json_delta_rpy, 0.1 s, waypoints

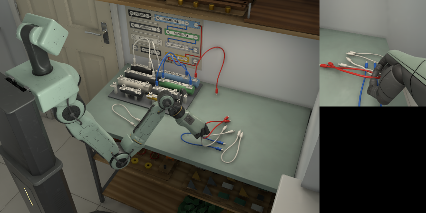R 578 -262 64, 40 3 -91, -2 -100 -5, 0, tips 23 48 128, 25 66 129, 8 54 76, -13 51 68. Base. Camera -414 -946 1249, 55 52 -65, 66 -75 -4

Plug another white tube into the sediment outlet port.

{"arm": {"position": {"x": 6.6, "y": -1.0, "z": 53.7}, "rotation": {"roll": 0.1, "pitch": 0.1, "yaw": 0.2}, "thumb": {"thumb_x": 3.4, "thumb_y": 22.0, "thumb_z": -14.0}, "index": {"index_x": 4.5, "index_y": -20.2, "index_z": -13.7}, "middle": {"middle_x": 0.0, "middle_y": 0.1, "middle_z": 0.1}, "ring": {"ring_x": 0.0, "ring_y": -0.8, "ring_z": 0.7}}, "base": {"forward": -0.2, "left": 0.0, "turn_left": 0.0}}
